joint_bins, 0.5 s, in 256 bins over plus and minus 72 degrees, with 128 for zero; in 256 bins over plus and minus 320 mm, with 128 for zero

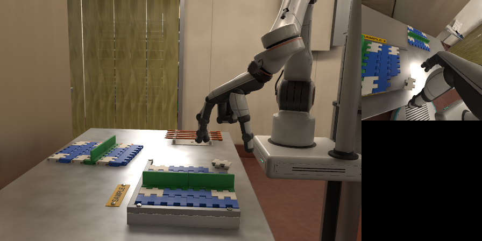R joints -68 3 120 -63 85 95, 339 332 94, 0 -1 -100, 82 -57 0, 123, tips 22 -7 177, 31 142 179, 7 133 179, -14 57 94, -31 55 85. Torso joints 452. Base. Camera 420 1213 315, 4 -98 -19, -100 -5 2

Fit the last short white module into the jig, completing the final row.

128 128 128 128 128 128 229 128 131 128 128 125 128 128 127 128 128 128 128 128 128 128 128 128 128 128
